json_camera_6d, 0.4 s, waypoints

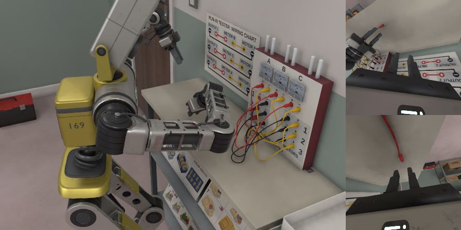R 86 -11 1429, -29 36 89, -89 24 -39, 23. L 28 -236 1468, 47 80 38, 18 -51 84, 23. Base. Camera 798, -1 -85 -52
{"right": {"position": [0.086, -0.011, 1.429], "rotation": [0.355, 0.902, -0.247, -0.890, 0.244, -0.385], "gripper": 0.023}, "left": {"position": [0.028, -0.236, 1.468], "rotation": [-0.864, 0.327, 0.383, 0.179, -0.511, 0.841], "gripper": 0.023}, "base": [0.000, 0.000, 0.000]}

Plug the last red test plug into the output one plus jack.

{"right": {"position": [0.086, 0.027, 1.455], "rotation": [0.371, 0.897, -0.240, -0.879, 0.256, -0.403], "gripper": 0.023}, "left": {"position": [0.028, -0.237, 1.468], "rotation": [-0.864, 0.327, 0.382, 0.179, -0.510, 0.841], "gripper": 0.023}, "base": [0.000, 0.000, 0.000]}
